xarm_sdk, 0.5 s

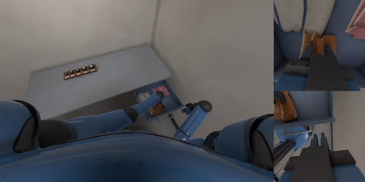R 361 -388 821, 18 10 -98, 47 -88 0, 14. L 440 -159 709, 0 0 -100, 43 -90 0, 44. Base. Camera 96 4 1586, 50 3 -87, 6 -100 0
right.set_servo_cartesian([360.9, -388.1, 821.3, -180.0, -11.8, 28.2])
right.set_gripper_position(122)
left.set_servo_cartesian([439.7, -158.7, 709.3, 180.0, 0.1, 25.2])
left.set_gripper_position(396)
base.move(0.0, 0.0, 0.0)

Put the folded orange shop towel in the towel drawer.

right.set_servo_cartesian([360.8, -388.2, 821.3, -180.0, -11.8, 28.2])
left.set_servo_cartesian([439.7, -158.6, 709.1, 179.9, 0.1, 25.3])
left.set_gripper_position(615)
